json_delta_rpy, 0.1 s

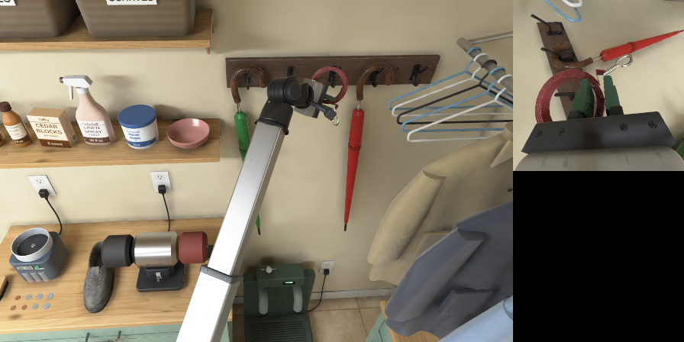R 913 -598 733, 41 -78 -47, -40 31 -86, 19. Camera 31 -322 1303, 72 -6 -69, -6 -100 2

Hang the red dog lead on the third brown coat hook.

{"arm": {"position": {"x": 13.8, "y": -7.7, "z": -0.2}, "rotation": {"roll": 0.5, "pitch": 0.0, "yaw": -0.3}, "grip": 0.00}}
